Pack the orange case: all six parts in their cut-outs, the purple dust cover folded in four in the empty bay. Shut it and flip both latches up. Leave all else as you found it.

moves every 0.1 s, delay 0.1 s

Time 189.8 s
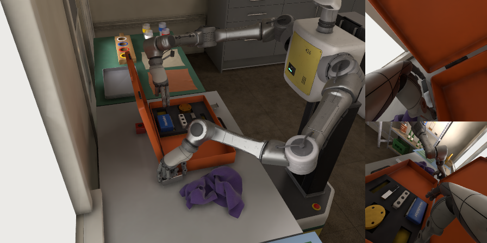C538 R480698549500600500524500403104t509490633i526612635m506612636r489543571e534660631 L491727454498600499590503543054t511498633i516401635m507453580r489457571e600676432

Lt501483501i501517501m500500497r500500497
Lt501472499i501528499
Lt501469498i502531498m500500496r500500497
Lt501469498m500500497r500500497
Lt501469498m500500497r500500497
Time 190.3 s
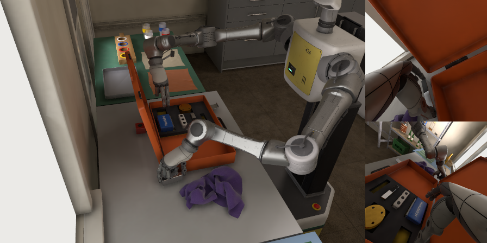C538 R480698549500600500524500403104t509490633i526612635m506612636r489543571e534660631 L491727454498600499590503543052t511496634i516402636m507453576r489457568e600676432

Lt501470498m500500497r500500497
Lt501470497m500500497r500499497
L501498501t501470497m500500497r500499497
L501493501t501470497m500500497r500499497
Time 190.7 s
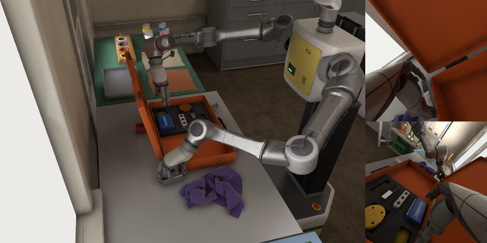C538 R480698549500600500524500403104t509490633i526612635m506612636r489543571e534660631 L491727454498600499590503543052t511496634i517402636m507453573r489456564e600676432

L501484500t501470498m500500497r500499497
L501470500t501470498m500499497
L502459501500501500500t501470498r500499498
L507454503500503500500t501470498r500498499
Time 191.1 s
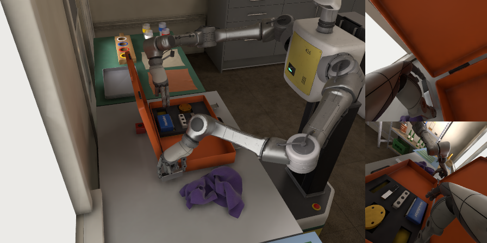C538 R480698549500600500524500403104t509490633i526612635m506612636r489543571e534660631 L492718454497600499590503543052t511496634i517403636m507453569r489455561e599673431

L515457505500506500500t501470498m500499499e505476488
L525471512500511500500t501470498
L532486520500516499500t501470498
L528496525500518499500t501470498
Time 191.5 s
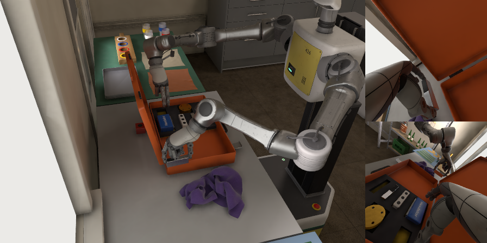C538 R480698549500600500524500403104t509490633i526612635m506612636r489543571e534661631 L499704458497600498595504531053t511496634i517403636m507452568r489453560e603665425

L520499528500518499500t501470498
L514500530501518499500t501470498
L512500531501519499500t501470498
L512499533501519500500t501470498
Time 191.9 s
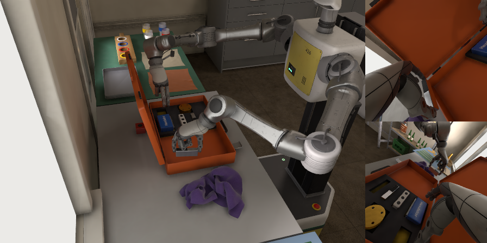C538 R480698549500600500524500403104t509490633i526612635m506612636r489543571e534660631 L507704469497600499600503506053t511496634i517403636m507452568r489453560e608664422

L513499535500519500500t501470498
L513500537500519500500t501470498
L512499539501519500500t501470498e491497505
L512499540501519499500t501470498
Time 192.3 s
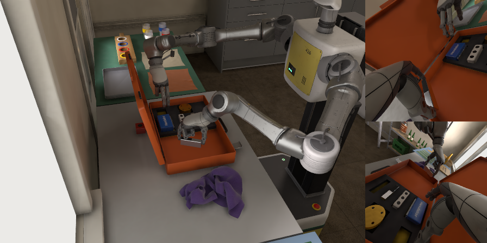C538 R480698549500600500524500403104t509490633i526612635m506612636r489543571e534660631 L512704484497600500597503478053t511496634i517403636m507452568r489453560e607664422

L512498539501519500500t501470498
L512499539500519500500t501470498
L512499539500519500500t501470498
L512498539501519500500t501470498
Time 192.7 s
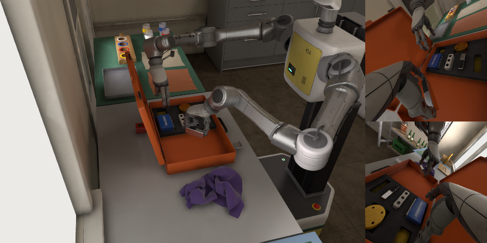C538 R480698549500600500524500403104t509490633i526612635m506612636r489543571e534660631 L516704500497600500588503452053t511496634i517403636m507452568r489453560e603663425

L512499539501518499500t501470498
L512499539500518499500t501470498
L512498539500519500500t501470498
L512498539501519500500t501470498
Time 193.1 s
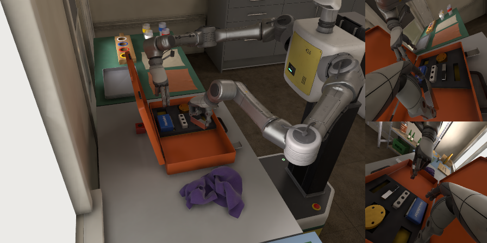C538 R480698549500600500524500403104t509490633i526612635m506612636r489543571e534660631 L521704517498600501571502430053t511496634i517403636m507452568r489453560e596663430

L512498538501518500500t501470498
L512499538500519500500t501470498
L512500537500519500500t501470498
L511504534501518500500t501470498
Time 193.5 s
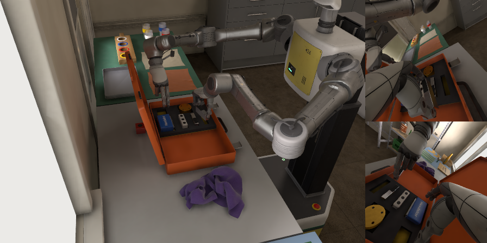C538 R480698549500600500524500403104t509490633i526612635m506612636r489543571e534660631 L526704533498600502549502413053t511496634i517403636m507452568r489453560e588663437

L509508529501517500500t501470498
L507518522500512500500t501470498
L506525516t501470498
L504524509t501470498
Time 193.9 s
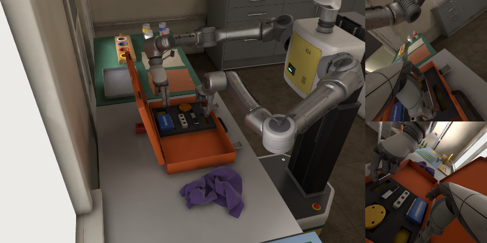C538 R480698549500600500524500403104t509490633i526612635m506612636r489543571e534660631 L529710545499600502530502405053t511496634i517403636m507452568r489453560e582664444

L502517502501500500500t501470498
L501508499t501470498
Lt501470498
Lt501470498
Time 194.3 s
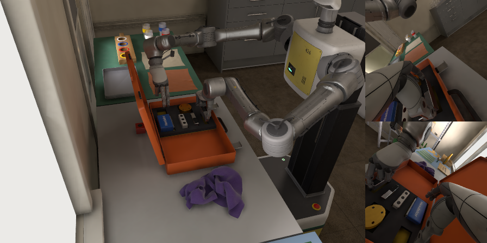C538 R480698549500600500524500403104t509490633i526612635m506612636r489543571e534660631 L529716546499600503530503405053t511496634i517403636m507452568r489453560e583670446

Lt501470498
Lt501470498
Lt501470498
Lt501470498
L502499499t501470498
Lt501470498
Lt501470498
Lt501470498
Lt501470498
L501500500t501470498
L501502501499501500500t501470498
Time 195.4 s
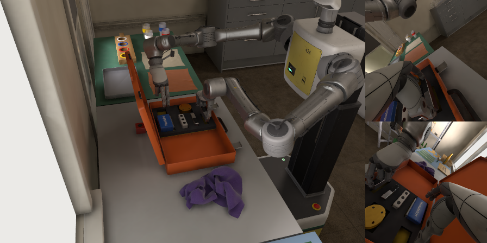C538 R480698549500600500524500403104t509490633i526612635m506612636r489543571e534660631 L529716546499600503530503405053t511496634i517403636m507452568r489453560e583670446

L501503501t501470498
L502504501t501470498
L502505500t501470498
L501505500t501470498
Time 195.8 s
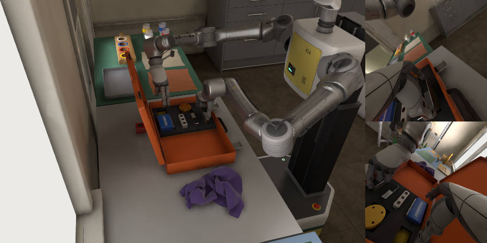C538 R480698549500600500524500403104t509490633i526612635m506612636r489543571e534660631 L529718546499600502529502404053t511496634i517403636m507452568r489453560e583671446

L501504500t501470498
L501504500t501470498
L501504500t501470498
L501505500t501470498
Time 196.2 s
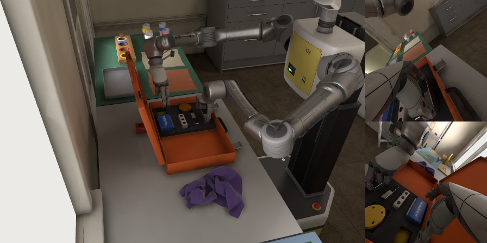C538 R480698549500600500524500403104t509490633i526612635m506612636r489543571e534660631 L529720546499600502529502404053t511496634i517403636m507452568r489453560e583672447

L501505500t501470498
L501504500t501470498
L501502500t501470498
Lt501470498
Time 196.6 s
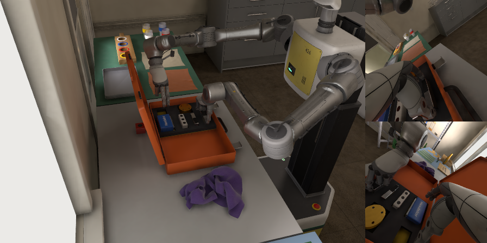C538 R480698549500600500524500403104t509490633i526612635m506612636r489543571e534660631 L529723546499600502529502404053t511496634i517403636m507452568r489453560e583674447

L502499500t501470498
Lt501470498
L501499500t501470498
Lt500485500i500516500
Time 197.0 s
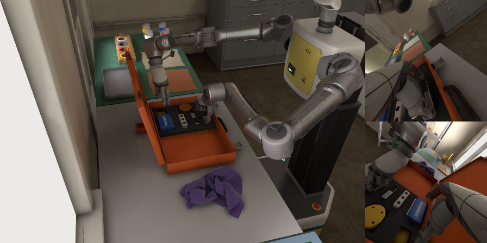C538 R480698549500600500524500403104t509490633i526612635m506612636r489543571e534660631 L529723546499600502529502404053t511496634i517403636m507452568r489453560e584674447

Lt500499500i500501500
Lt500501500i500499500
hold
Lt500501500i500499500
hold
Lt499504500i500495500m500500501
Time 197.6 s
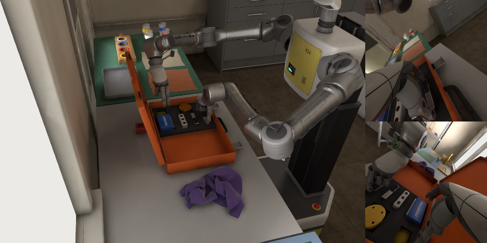C538 R480698549500600500524500403104t509490633i526612635m506612636r489543571e534660631 L529723546499600502529502404057t511499634i517400636m507452568r489453560e583674447

Lt499505500i500494500m500501506r500502505
Lt500504500i500496500m500502508
Lt500501500m500502508r500501506
Lm499500506r500501506
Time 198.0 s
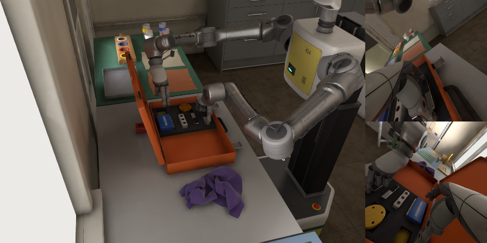C538 R480698549500600500524500403104t509490633i526612635m506612636r489543571e534660631 L529723546499600502529502404064t510504634i517395636m507453574r489455564e583674447

Lm499499504r500501505
Lm500499503r500502504
hold
hold
R503500506500501499500t501505501i500495501m500497500 L501493500
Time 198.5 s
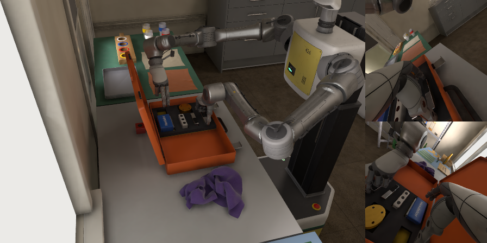C538 R480698549500600500524500403104t509490633i526612635m506612636r489543571e534660631 L529723546499600502529502404063t510503634i517395636m507453580r489457571e583674447

R506500513500502498500t501509501i500491501m500493500 L501484500
R509501525499505496500t502511500i500489500m500490499 L501471497e496479495
R512502536499507495500t502510500i500490500m500489500 L500463490500499500500
R514502545499508494500t502509500i500491500m500489500 L496467474500493500500
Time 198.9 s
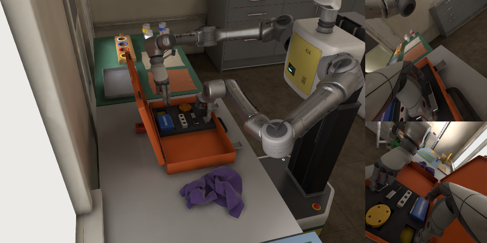C538 R482699554503600500521499402090t510498634i525603636m506606635r489543571e536662637 L529717545499600502529502404063t510503634i517395636m507453580r489457571e583669446

R516503549499509493500t501505500i500496500m500489500e516504544 L493477457499488499500
R516503550498510492500t501505500i500497500m500495500e519503545 L492486447499486499500
R516504551498510491500t501504500i500497500m500496500e521502543 L491491444500485499500
R516504552499510491500i500496500 L491493444500485499500
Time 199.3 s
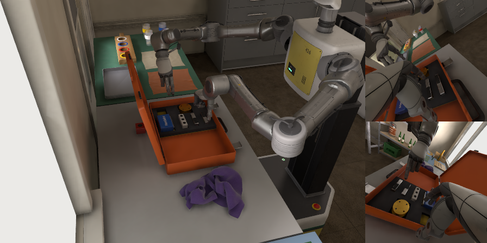C538 R488700574511599497507496400071t511507634i525595636m506593635r489543571e543664657 L526706529499600501542502409063t510503634i517395636m507453580r489457571e589661435

R516504552499510492500t500504500i500499500m500497500 L490493444499485499500
R517504552499510492500t501516499i500493500m500491499r500500498 L490493444499486500500
R517504552499509491500t500501500i500501500m500499500r499500500 L491493444499486500500
R516503552498509491500i500499500r500500501 L492493448499486499500
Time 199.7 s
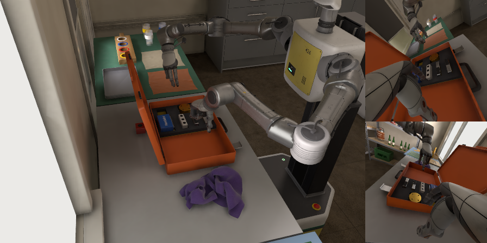C538 R495702596522597492492494401061t512513634i525592636m506590635r489543571e554664676 L522703506500600501561501421063t510503634i517395636m507453580r489457571e601658425

R516504552498510492500t499492500r500500501 L492493453499488499500
R516504552499510492500 L494496466499491500500
R516504552499510492500e526487525 L497497479499494500500
R516504552499509492500 L499498490
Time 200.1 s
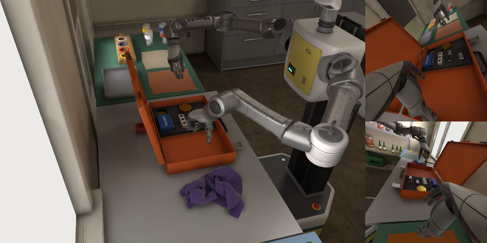C538 R502704618531594486477493403063t512511634i525591636m506590635r489543572e567661690 L519701486500600501574500433063t510503634i517395636m507453580r489457571e610654419

R516504552499509492500
R517504551499510492500
R517504551499510492500
R517504551499509492500
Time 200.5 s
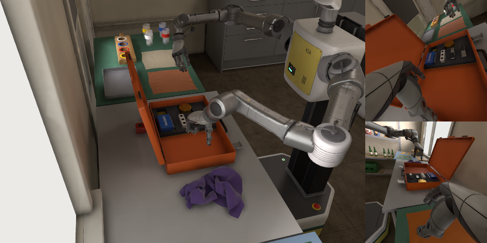C538 R509706640539590479462495408064t512511634i525591636m506591635r489543571e579655700 L518701484501600500576500434063t510503634i517395636m507453580r489457571e610654419

R516504551499509492500
R515504547499509492500
R514503540499508493500
R511502529500505495500e506493503
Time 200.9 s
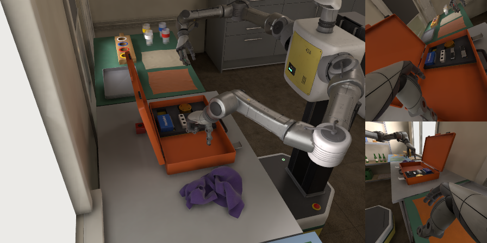C538 R515708661545584471449497414064t512511634i525591636m506591635r489543571e588651705 L518701484501600500575499434063t510503634i517395636m507453580r489457571e610654419

R507500518500503497500
R504499508
hold
hold
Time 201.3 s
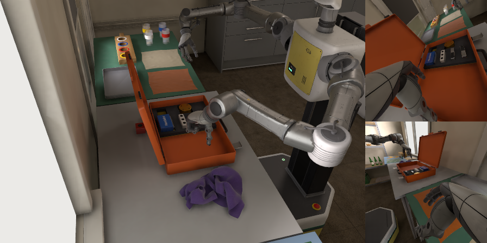C538 R518709670547582467444499417064t512511634i525591636m506591635r489543571e591648706 L518701484501600500575499434063t510503634i517395636m507453580r489457571e610654419

hold
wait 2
R501499497
hold
hold
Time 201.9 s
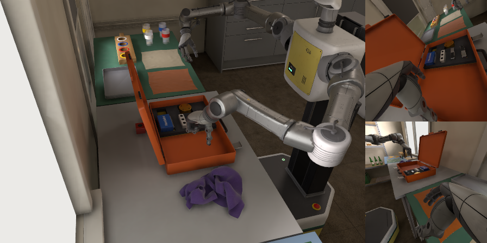C538 R518709669547582468444500417064t512511634i525591636m506591635r489543571e590648706 L518701484501600500575499434063t510503634i517395636m507453580r489457571e610654419

hold
B502500502
B509501507
B519501515
B528502523
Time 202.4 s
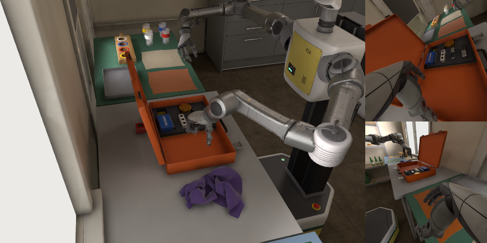C538 R517708668547582468445499417064t512511634i525591636m506591635r489543571e588648705 L518700483500600500576499435063t510503634i517395636m507453580r489457571e610654418

B537503530
B544504535
B550504540
L502499499 B553505544
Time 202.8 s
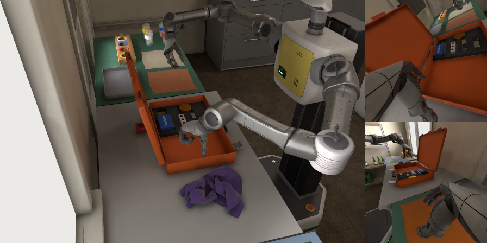C538 R494709650550582472452499412064t512511634i525591636m506591635r489543571e562649693 L511701466501600500581499442063t510503634i517395636m507453580r489457571e608654409

B555505546
B555505545
B554505544
B550505541
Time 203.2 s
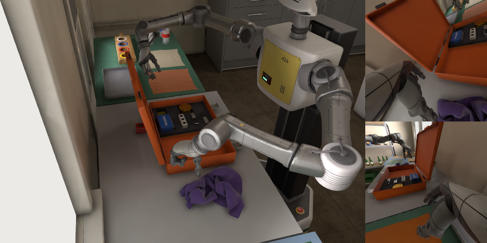C538 R463709619553582479464500407064t512511634i525591636m506591635r489543571e525648671 L504701438501600500588499453063t510503634i517395636m507453580r489457571e608654395

B544504536
B537503530
B529502524
B519502516
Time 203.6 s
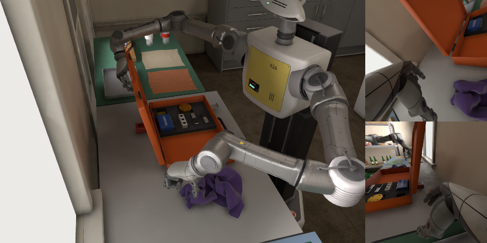C538 R442709593555582485473500404064t512511634i525591636m506591635r489543571e497648649 L500701417501600500592499462063t510503634i517395636m507453580r489457571e609654384

B509501507
hold
hold
hold
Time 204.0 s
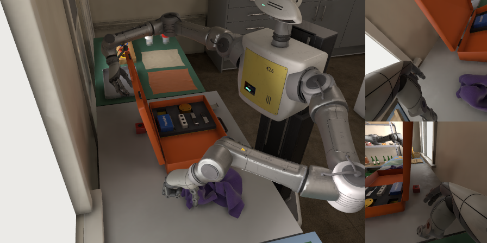C538 R435709583556582487477500403064t512511634i525591636m506591635r489543571e489648643 L500701409501600500594499465063t510503634i517395636m507453580r489457571e609653381

hold
hold
hold
hold
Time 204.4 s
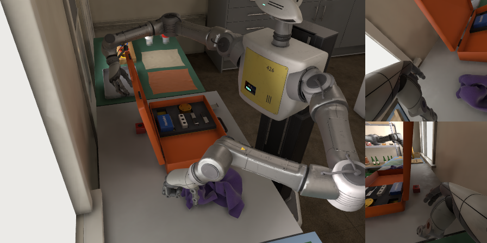C538 R435709583556582486477500403064t512511634i525591636m506591635r489543571e489648643 L500701409501600500594499465063t510503634i517395636m507453580r489457571e609654381

hold
hold
hold
R502501494500499499500
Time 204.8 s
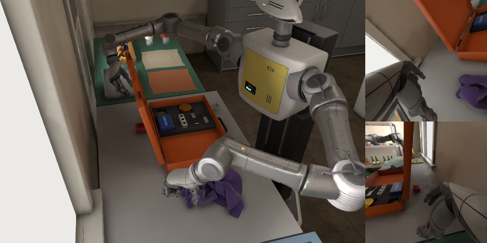C538 R435709583556582486477500403064t512511634i525591636m506591635r489543571e489648643 L500701409501600500594499465063t510503634i517395636m507453580r489457571e609654381

R503503487500498497500
R504507477499497494500
R505509468498496491500
R507512461498495490500
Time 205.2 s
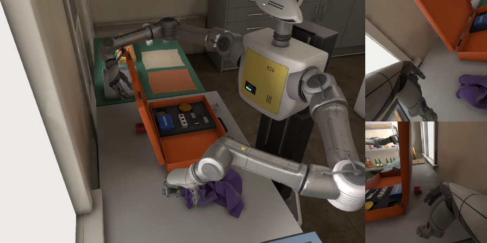C538 R436711576561578487480500402064t512511634i525591636m506591635r489543571e487652640 L500701409501600500594499465063t510503634i517395636m507453580r489457571e609654381

R507512459499495490500
R508510461499496491500
R509507465499497494500
R510504469499498497500
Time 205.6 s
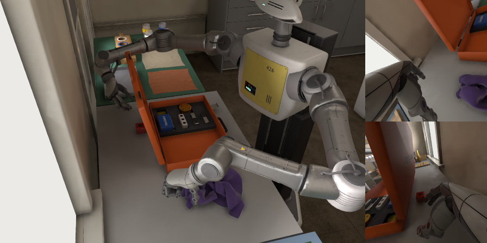C538 R439715562572569490486501401064t512511634i525591636m506591635r489543571e480664629 L500701409501600500594499465063t510503634i517395636m507453580r489457571e609654381

R510502471e495506489
R510500471e495503491
R511500471
R512501471
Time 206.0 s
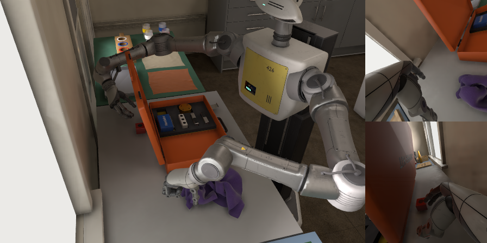C538 R442717549574567492488500401064t512511634i525591636m506591635r489543571e477667624 L500701409501600500594499465063t510503634i517395636m507453580r489457571e609654381

R511500472
R511500472
R511500472
R509500478
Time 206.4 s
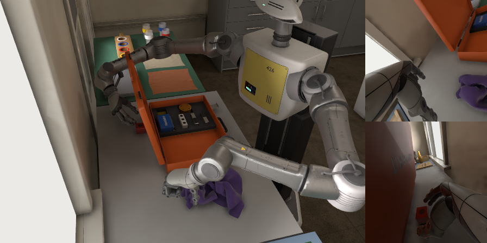C538 R447718535574567492488500401064t512511634i525591636m506591635r489543571e476670621 L500701409501600500594499465063t510503634i517395636m507453580r489457571e609654381

R507500485
R504499492
hold
hold
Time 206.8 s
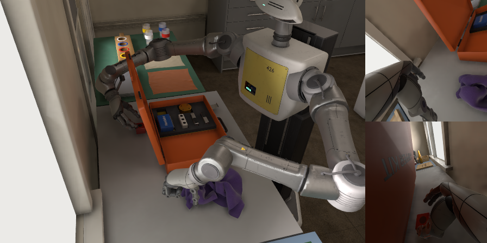C538 R449718529574567491488500401064t512511634i525591636m506591635r489543571e475671618 L500701409501600500594499465063t510503634i517395636m507453580r489457571e609654381

hold
hold
hold
R501499501
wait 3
R503505500
